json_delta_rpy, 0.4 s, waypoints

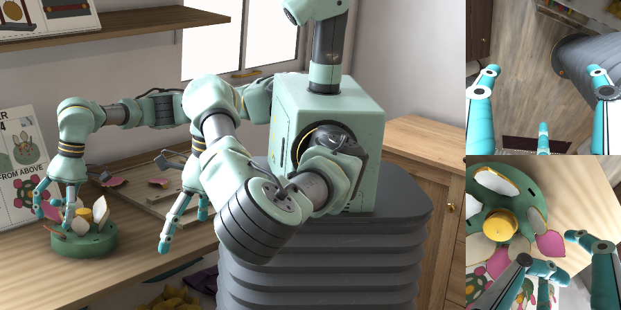R 571 -193 99, 15 15 -98, 63 75 21, 66, tips 0 28 103, 41 23 147, -41 23 147. L 271 267 288, 0 0 -100, 0 -100 0, 142, tips 0 82 147, 71 -41 147, -71 -41 147. Base. Camera 371 1390 862, -11 -93 -35, -99 10 6

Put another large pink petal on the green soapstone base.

{"right": {"position": {"x": -22.1, "y": -35.8, "z": 46.2}, "rotation": {"roll": -3.3, "pitch": -1.5, "yaw": 22.5}, "thumb": {"thumb_x": 0.0, "thumb_y": 0.0, "thumb_z": 0.2}, "index": {"index_x": 0.2, "index_y": 0.3, "index_z": 0.7}, "middle": {"middle_x": 0.4, "middle_y": -0.1, "middle_z": 0.0}}, "left": {"position": {"x": -0.2, "y": 0.1, "z": 0.1}, "rotation": {"roll": 0.0, "pitch": -0.1, "yaw": 0.0}}}
